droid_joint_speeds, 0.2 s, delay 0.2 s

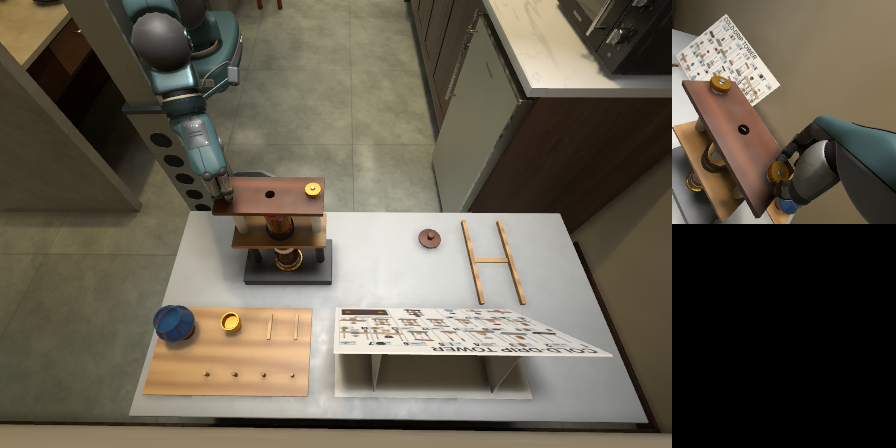R joints 73 16 112 15 0, 231 -521 322, 0 -1 -100, 29 -96 1, 10, tips 3 29 123, 18 63 125, 7 45 69. Torso joints 637. Base. Camera 425 -889 787, 1 53 -85, 100 -2 -1

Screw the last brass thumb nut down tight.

[-0.01, 0.01, -0.01, 0.00, 0.00, 0.81, 0.000, -0.015, 0.003, -0.003, 0.015, 0.003, 0.000, 0.000, 0.000, 0.000, 0.000, 0.000, 0.00]
